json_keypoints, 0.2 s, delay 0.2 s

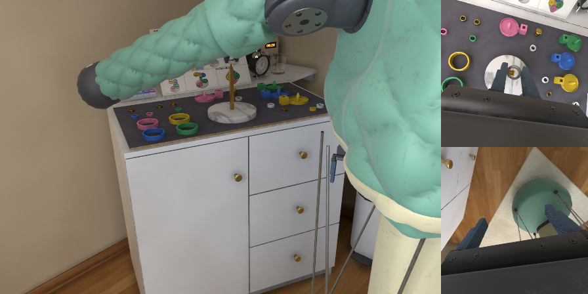R 442 -82 656, -14 10 -98, -56 -83 0, 110. L 743 259 1018, 60 14 -79, 22 -98 0, 26. Camera -634 472 1329, 90 -11 -42, -13 -99 -3
{"right": {"points": [458.9, -93.7, 773.8, 478.0, -28.1, 655.7, 405.2, -135.9, 655.6]}, "left": {"points": [670.8, 242.1, 1112.1, 748.4, 236.0, 1017.9, 738.1, 281.2, 1017.9]}}

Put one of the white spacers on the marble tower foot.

{"right": {"points": [458.9, -93.6, 774.1, 478.0, -28.1, 655.9, 405.2, -135.8, 655.9]}, "left": {"points": [670.7, 243.4, 1077.2, 748.0, 238.9, 983.0, 738.4, 280.9, 983.0]}}
